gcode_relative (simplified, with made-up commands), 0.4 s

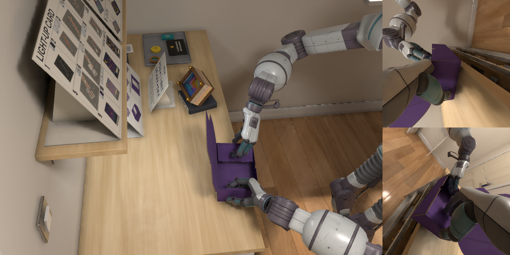R 631 -92 883, 43 -12 -90, 17 98 -5, 48, tips 19 23 154, 30 93 155, 6 90 154. L 689 111 837, 77 -27 -58, 27 96 -8, 6, tips 23 -52 152, 30 -78 154, 6 -78 155. Base. Camera 945 946 2063, -9 -70 -71, -99 12 1

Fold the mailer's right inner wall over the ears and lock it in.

T1 G91 G1 X0.8 Y-0.6 Z-5.7 A-0.7 B0.3 C0.2 S34.2
T1 M100 (thumb) 0.8 1.2 -0.1
T1 M100 (index) -0.4 0.0 -0.9
T2 G91 G1 X0.1 Y0.5 Z2.1 A0.0 B0.0 C0.0 S0.0
